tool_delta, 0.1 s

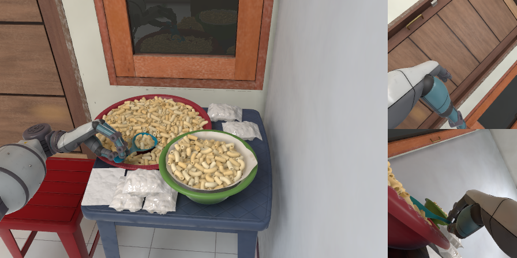R -214 621 698, 81 42 -41, 49 -87 9, 0, tips 22 46 153, 33 66 154, 9 67 155. L -827 455 869, 90 2 43, 40 28 -87, 119, tips 21 13 152, 30 -130 154, 6 -130 154. Camera 1351, -1 61 79, 100 2 0

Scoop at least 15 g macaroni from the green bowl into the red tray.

R500500500500500500499t503524491i498489495m499486493 L500500500
